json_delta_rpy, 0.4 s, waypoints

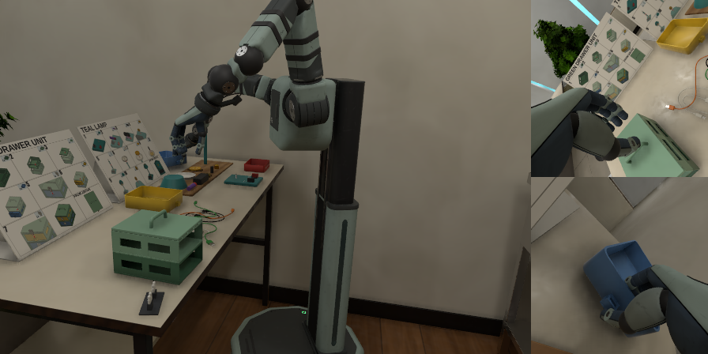R 467 -610 828, 9 -7 -99, 79 -61 11, 10, tips 14 25 104, 18 49 106, 3 47 105, -11 44 103. L 404 316 1092, -1 1 -100, -88 47 1, 26, tips 12 -20 104, 18 -59 105, 4 -59 105, -11 -59 102. Base. Camera 400 1373 1323, -17 -95 -27, -99 17 4

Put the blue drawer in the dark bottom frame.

{"right": {"position": {"x": -7.4, "y": 12.2, "z": 75.3}, "rotation": {"roll": 0.0, "pitch": -0.1, "yaw": 0.0}, "grip": 0.00, "thumb": {"thumb_x": 0.8, "thumb_y": 19.7, "thumb_z": -6.9}, "index": {"index_x": -1.5, "index_y": -12.1, "index_z": -4.0}, "middle": {"middle_x": 0.5, "middle_y": -4.0, "middle_z": -2.0}, "ring": {"ring_x": 0.8, "ring_y": -4.5, "ring_z": -1.9}}, "left": {"position": {"x": -0.4, "y": 0.3, "z": 0.1}, "thumb": {"thumb_x": 0.2, "thumb_y": 0.3, "thumb_z": 0.0}, "index": {"index_x": 0.0, "index_y": 0.2, "index_z": 0.0}, "middle": {"middle_x": 0.0, "middle_y": -0.6, "middle_z": 0.2}, "ring": {"ring_x": 0.0, "ring_y": -0.7, "ring_z": -0.1}}, "base": {"forward": 0.0, "left": -0.3, "turn_left": 0.0}}
